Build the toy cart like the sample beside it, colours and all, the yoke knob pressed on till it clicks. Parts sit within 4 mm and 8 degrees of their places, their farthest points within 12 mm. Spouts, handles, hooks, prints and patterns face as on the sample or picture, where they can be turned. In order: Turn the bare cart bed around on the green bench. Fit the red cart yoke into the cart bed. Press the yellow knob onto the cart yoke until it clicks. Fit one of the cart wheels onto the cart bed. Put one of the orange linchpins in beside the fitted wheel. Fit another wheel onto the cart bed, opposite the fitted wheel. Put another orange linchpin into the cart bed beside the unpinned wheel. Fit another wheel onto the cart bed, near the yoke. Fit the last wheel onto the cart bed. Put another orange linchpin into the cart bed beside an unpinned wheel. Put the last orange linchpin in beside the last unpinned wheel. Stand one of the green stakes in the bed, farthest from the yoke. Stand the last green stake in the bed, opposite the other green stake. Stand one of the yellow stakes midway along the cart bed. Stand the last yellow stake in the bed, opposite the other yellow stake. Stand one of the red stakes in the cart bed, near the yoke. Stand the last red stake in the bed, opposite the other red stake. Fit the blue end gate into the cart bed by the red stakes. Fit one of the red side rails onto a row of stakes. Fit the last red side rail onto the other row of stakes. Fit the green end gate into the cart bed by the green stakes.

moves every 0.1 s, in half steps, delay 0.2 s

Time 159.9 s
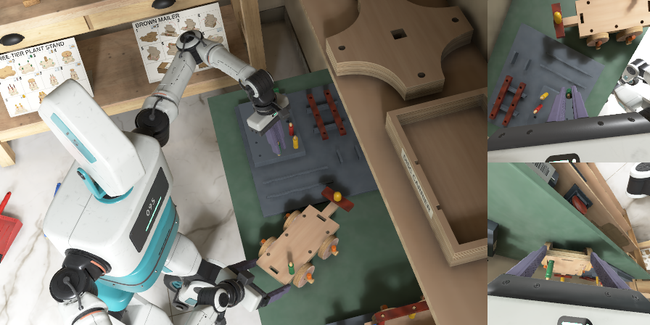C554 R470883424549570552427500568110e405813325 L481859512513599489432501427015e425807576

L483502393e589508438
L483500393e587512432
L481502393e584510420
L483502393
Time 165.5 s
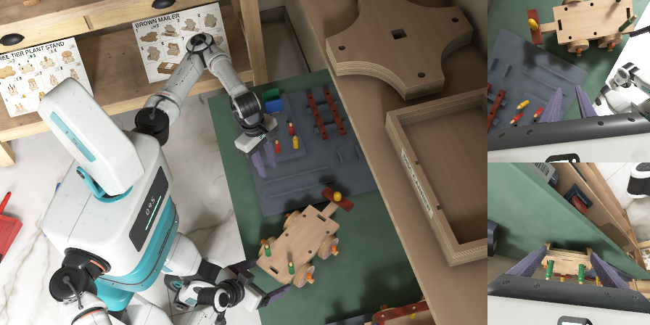C554 R470883424549570552427500568110e405813325 L472863502512598487432499427035e428807575

L505504604e415484516
L503506602
L505504602
L505506602
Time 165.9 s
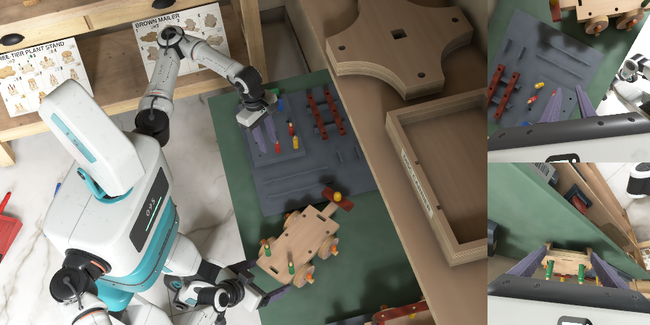C554 R470883424549570552427500568110e405813325 L473864525512598487432499427035e407803580

L503508598
L504510592502500498500e470500499
L502514574
L501516552
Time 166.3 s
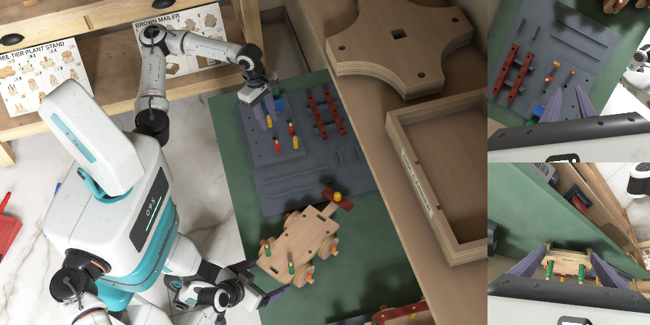C554 R470883424549570552427500568110e405813325 L474865547512598487432499427035e395800581

L501516526
L502516508
L500514502
L500508500
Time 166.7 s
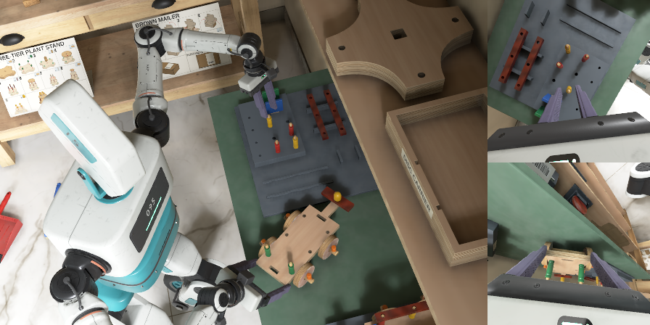C554 R470883424549570552427500568110e405813325 L475868559513598488432500427035e392800580

hold
L500502500
hold
L500500500
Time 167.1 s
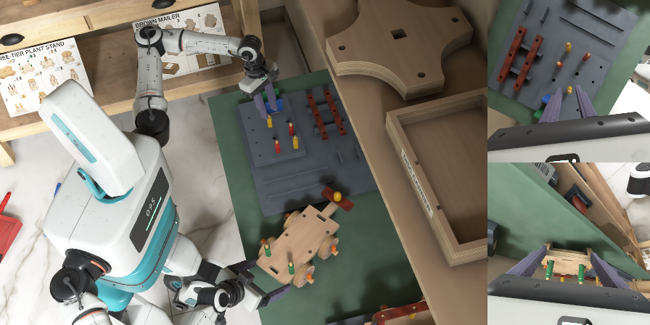C554 R470883424549570552427500568110e405813325 L475870560513598488432500427035e392800580

hold
hold
L500516500
L500532500
L498542500
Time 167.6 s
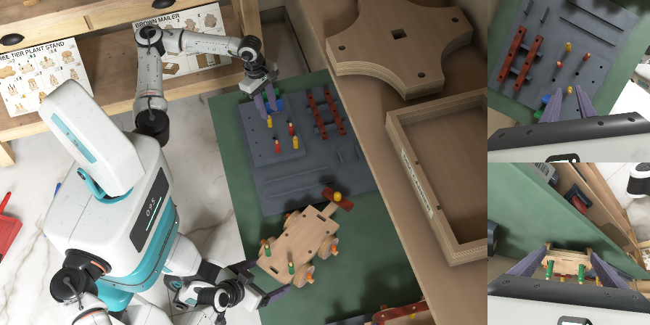C554 R470883424549570552427500568110e405813325 L475871560513598488432500427035e392800580

L500544500
L500536500
L500524500
hold
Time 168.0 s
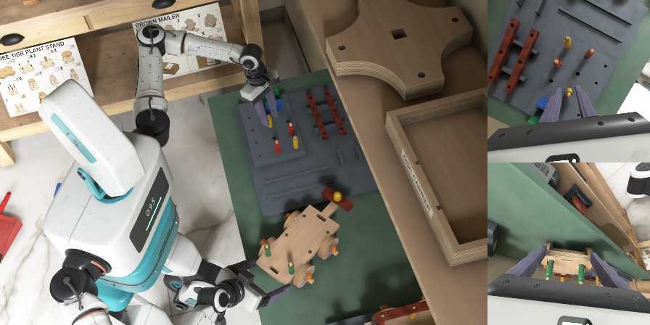C554 R470883424549570552427500568110e405813325 L475880560512598488432500427035e393800580

L500502500
hold
L500500500500500500472
hold
hold
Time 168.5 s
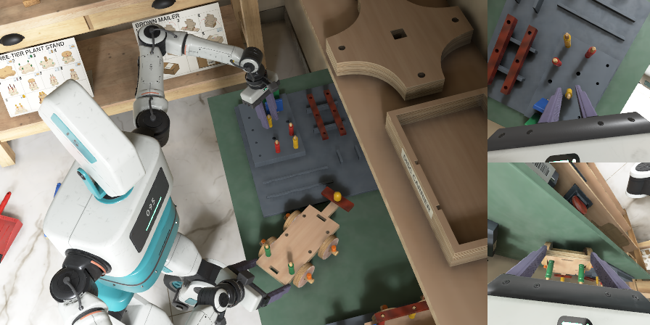C554 R470883424549570552427500568110e405813325 L475882560513598488432500427035e394800580

hold
hold
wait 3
L500482500
L500462500e496506500
